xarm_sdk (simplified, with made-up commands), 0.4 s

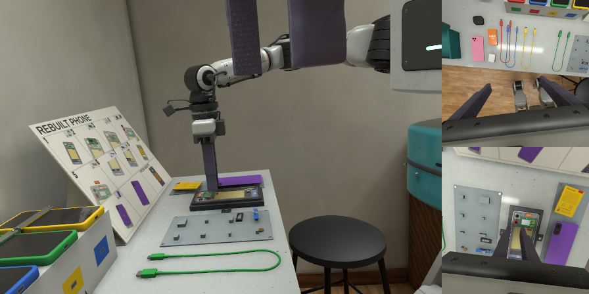R 418 -415 60, 0 -1 -100, -23 -97 0, 23. L 422 126 326, 0 0 -100, 0 -100 0, 128. Camera 494 344 313, -14 -97 -21, -98 16 -11
right.set_servo_cartesian([418.0, -415.1, 59.6, 179.7, -0.3, -13.5])
right.set_gripper_position(155)
left.set_servo_cartesian([421.6, 126.3, 325.6, 180.0, 0.0, 0.0])
left.set_gripper_position(850)

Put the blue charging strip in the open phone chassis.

right.set_servo_cartesian([366.3, -333.9, 58.4, 180.0, 0.0, -13.6])
right.set_gripper_position(135)
left.set_servo_cartesian([421.6, 126.4, 325.6, 180.0, 0.0, 0.1])
